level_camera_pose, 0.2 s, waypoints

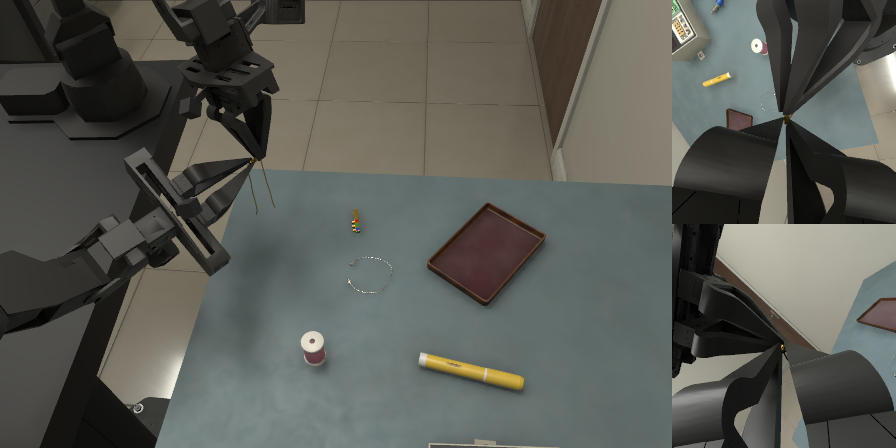R -132 425 441, 73 -4 68, 59 54 -61, 4. L -115 414 461, 26 95 -18, -63 31 72, 4. Camera 633, -5 77 64, 100 7 0
R467606360573496568559554439004 L471603365526595482437531572004

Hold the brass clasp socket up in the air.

R467606360573497568559554439000 L471603365526595481437531572000
